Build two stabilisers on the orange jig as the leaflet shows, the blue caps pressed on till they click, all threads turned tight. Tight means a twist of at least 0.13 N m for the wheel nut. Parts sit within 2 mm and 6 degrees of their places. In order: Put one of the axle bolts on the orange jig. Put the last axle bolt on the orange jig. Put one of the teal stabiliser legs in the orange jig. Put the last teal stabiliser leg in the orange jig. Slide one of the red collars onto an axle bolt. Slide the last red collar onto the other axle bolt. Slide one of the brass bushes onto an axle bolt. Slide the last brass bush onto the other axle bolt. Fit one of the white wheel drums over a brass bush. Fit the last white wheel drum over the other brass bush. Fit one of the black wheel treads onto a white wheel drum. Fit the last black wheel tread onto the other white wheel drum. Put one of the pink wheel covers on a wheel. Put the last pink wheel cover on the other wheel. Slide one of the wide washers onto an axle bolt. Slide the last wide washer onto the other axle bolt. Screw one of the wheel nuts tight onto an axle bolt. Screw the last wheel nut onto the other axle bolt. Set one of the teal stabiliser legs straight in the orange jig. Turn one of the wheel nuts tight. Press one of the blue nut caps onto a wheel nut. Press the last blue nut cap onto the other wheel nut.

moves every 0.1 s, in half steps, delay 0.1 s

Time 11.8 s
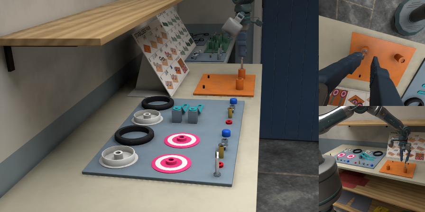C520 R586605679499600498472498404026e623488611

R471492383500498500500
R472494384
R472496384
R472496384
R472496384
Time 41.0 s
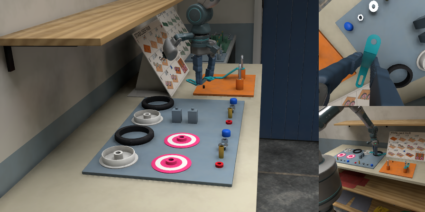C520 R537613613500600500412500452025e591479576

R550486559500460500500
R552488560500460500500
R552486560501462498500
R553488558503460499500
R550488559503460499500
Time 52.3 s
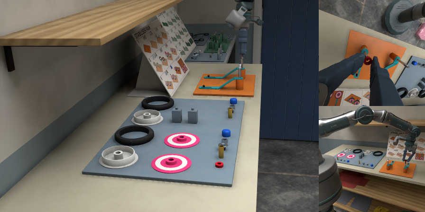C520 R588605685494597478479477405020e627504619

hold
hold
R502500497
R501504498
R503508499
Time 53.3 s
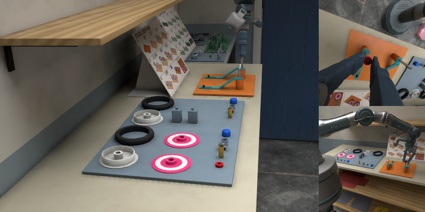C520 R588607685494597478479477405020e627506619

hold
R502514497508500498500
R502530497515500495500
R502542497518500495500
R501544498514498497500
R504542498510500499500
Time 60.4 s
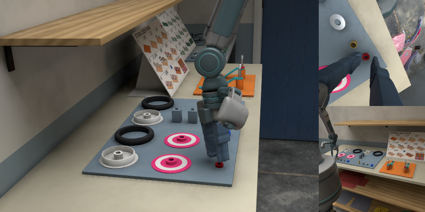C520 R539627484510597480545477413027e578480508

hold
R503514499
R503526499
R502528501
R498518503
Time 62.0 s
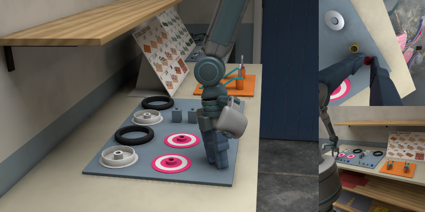C520 R539633484510598480545478413020e575485507

R510426528499504502500
R517414554500506500500
R521416578500510500500
R524428592501510498500
R528442601501512498500
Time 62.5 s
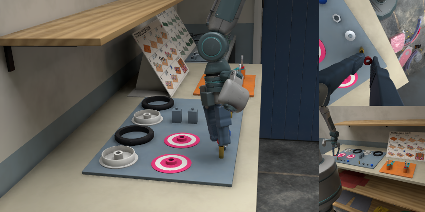C520 R541617493508598479541478412020e582471514

R530450605501512498500
R530456608501514498500
R529460609501514498500
R530466612500512500500
R530470612500512500500
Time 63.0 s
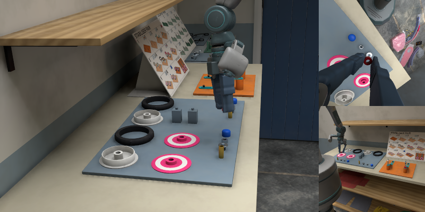C520 R548605519506597478531477408020e591459531

R532474613501514498500
R532474613503514499500
R532478613503514499500
R532478613503514499500
R530482612501514498500
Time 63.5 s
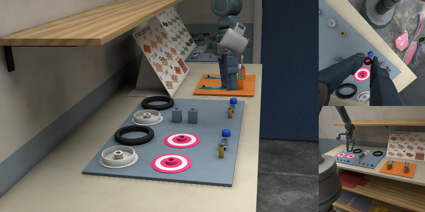C520 R555599547503597477520477405020e599453548

R529484614501514498500
R530486615501514498500
R530488615503514499500
R532490613503514499500
R532492613503514499500
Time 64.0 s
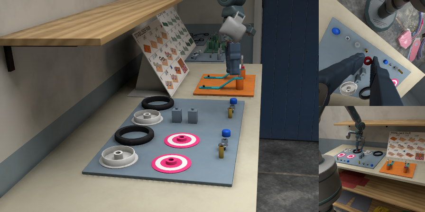C520 R561595576501597476508476403020e607453563

R530494615501514498500
R530494615503514499500
R532496613503514499500
R532500613503514499500
R532504613500514500500
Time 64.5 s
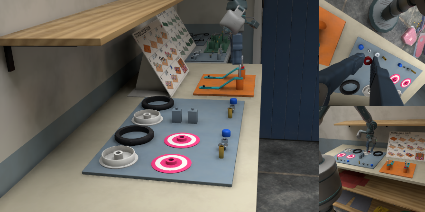C520 R568594604498597477496477403020e613457578

R530506612500514500500
R530510612503514499500
R529516609503512499500
R529524602503512499500
R526532588502512501500
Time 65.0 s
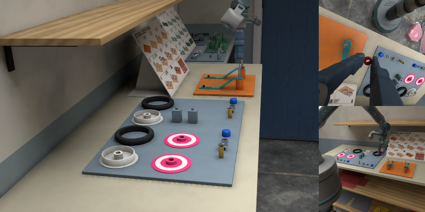C520 R575597633496597477485477404020e618466593

R518536561
R512534534502504501500
R504520512
R503506502
hold
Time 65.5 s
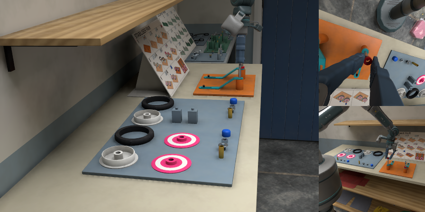C520 R579605647494597477479477405020e620476602

hold
hold
hold
R500496496
hold
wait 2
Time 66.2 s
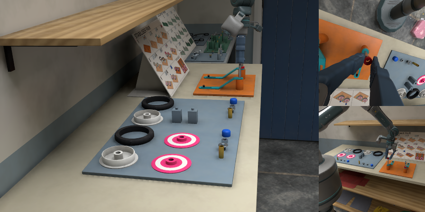C520 R579605647494597478479477405020e620476602

R504502498
R502506497
R502508497
R502506497
hold
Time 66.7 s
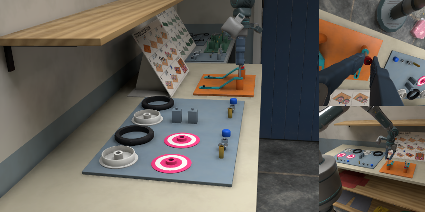C520 R579606647494597478479477405020e619477603

hold
hold
R503514499508500498500
R501530498517500496500
R501544498519500496500
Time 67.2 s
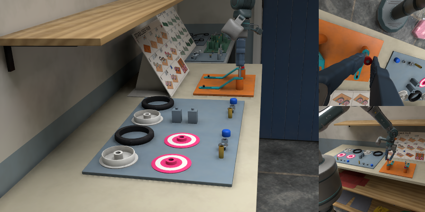C520 R579609647495598481479480404020e619477603

R501544498514500497500
R504544498508500498500
R504538498
R504522498
R501510498
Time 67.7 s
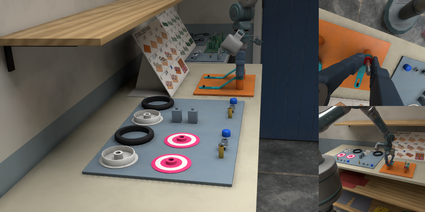C520 R579619647497599490479489403020e615481603

R501502498
R502500497500500500510
hold
hold
hold
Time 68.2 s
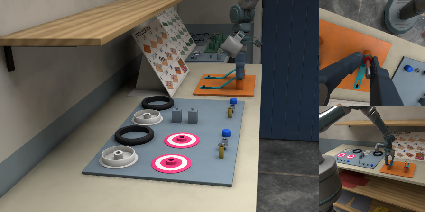C520 R579621647497599490479489403026e615482603

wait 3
R502484497
R500466496
R500434496
R499414490500500500494
R492420461
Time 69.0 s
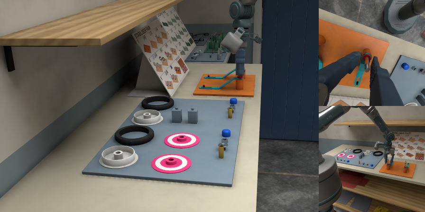C520 R579615646497599490479489403030e616478601

R480448425503500499500
R471480398
R469498389504500498500
R471512386
R470516388503500499500
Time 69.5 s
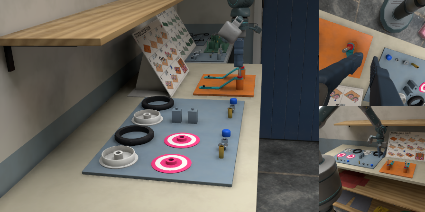C520 R574604629498600492478492403024e614465588

R470518388503500499500
R470520388504500500500
R470522388
R470524388502500501500
R469526389503500499500
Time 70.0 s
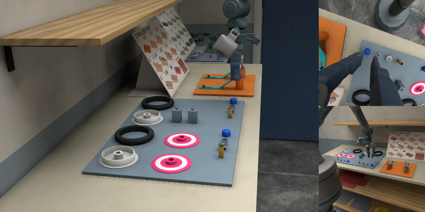C520 R566610601499600496478496402024e604462575

R471530391503500499500
R472532396503500499500
R477534407502500501500
R482530429
R490526453
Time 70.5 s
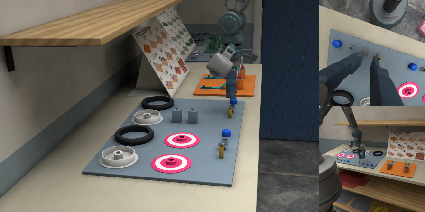C520 R559617577500600499478499402024e593465561

R495514478
R500504493500500500500
hold
hold
hold
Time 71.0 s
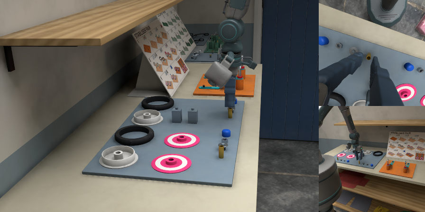C520 R557622569500600500478499402024e589468557

R503514499
R503530499
R504538500
R502530501
R503520502
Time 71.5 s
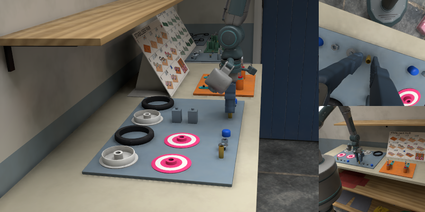C520 R557628569500600499478499402024e587472559

R503512502
R503506502
hold
hold
R501496498500500500476
hold
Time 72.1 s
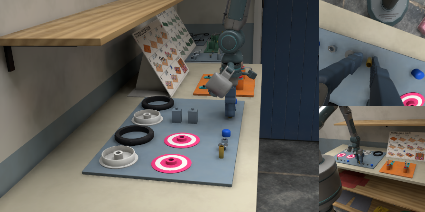C520 R558630570500600499478499402024e585475560

hold
hold
hold
hold
R504474498
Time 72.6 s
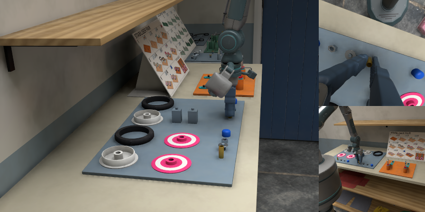C520 R557630570500600499478499402012e585475560

R504452500
R506438516
R512442534
R518446564
R527448587500500500500
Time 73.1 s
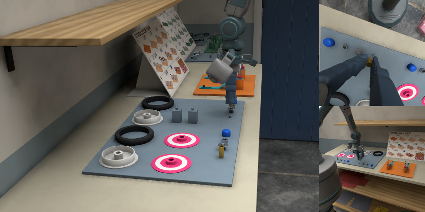C520 R559619574500600499478499402012e591467560

R531452603
R531456606
R531462606
R531464606
R532468609
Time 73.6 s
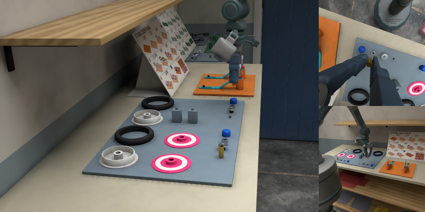C520 R565609600499600498478498402012e603461572

R533470612
R534472610
R534474610
R532476609
R531478611500500500500
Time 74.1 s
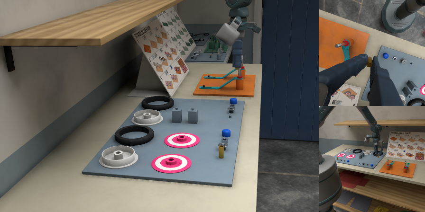C520 R572603625499600498478498402012e613462584

R533480612
R533480612
R534484610
R534486610
R534490610
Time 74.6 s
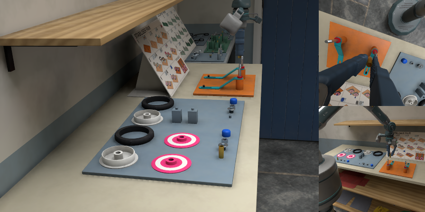C520 R580598656499600497478497402012e620469597

R534494610
R533502604
R530512593
R521520566
R513524539
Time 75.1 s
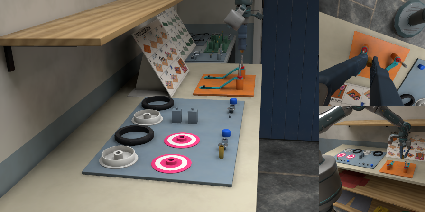C520 R587599683499600497478497402012e625484610

R506516516
hold
hold
hold
hold
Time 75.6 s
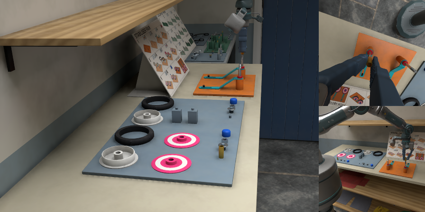C520 R588602686499600498478498402012e625489613

R501500498
R501504498
R501508498
R501506498
R504502498
R504498498
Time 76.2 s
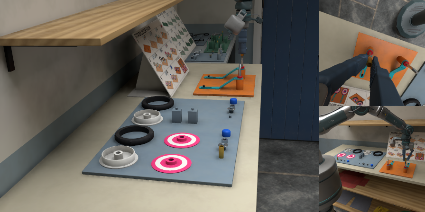C520 R588604686499600498478498402012e625491613

hold
hold
R501520498
R501542498
R502556497
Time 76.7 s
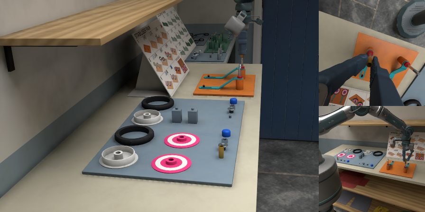C520 R588607686499600498478498402012e625492613

R503548499
R503530499
R504514498
hold
R502500497500500500511
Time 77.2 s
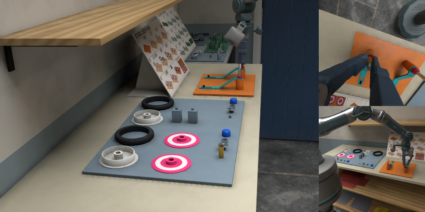C520 R588616686499600498478498402012e624498616

hold
R500498496
hold
R502496497
hold
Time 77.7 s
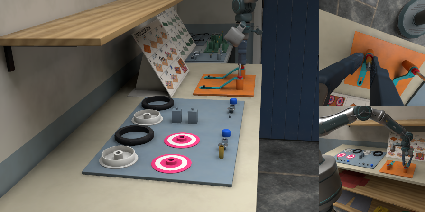C520 R588616686499600498478498402023e624498616

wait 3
R502484497
R502466494
R498438484
R493424470
R485436438
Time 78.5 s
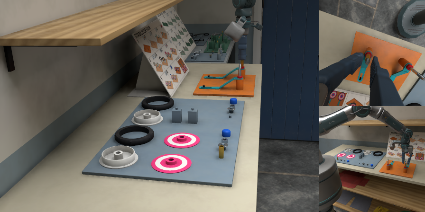C520 R588609684499600498478498402023e624494614

R478462405
R471484386
R471492383
R471496383
R472498384
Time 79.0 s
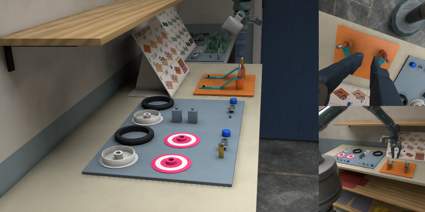C520 R581602660499600499478498402023e621475602

R471500383
R472502382
R472502382
R472504384
R472506384
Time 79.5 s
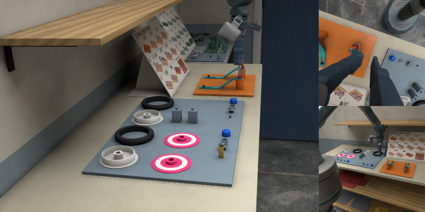C520 R575602634499600499478499402023e615464588

R472506384
R472506382
R471506383
R471508383
R472508384
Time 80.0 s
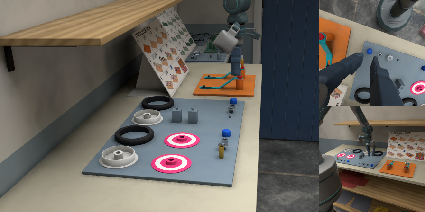C520 R567605602500600499478499402023e607459574

R473510383
R472510384
R471510383
R471510383
R471512383
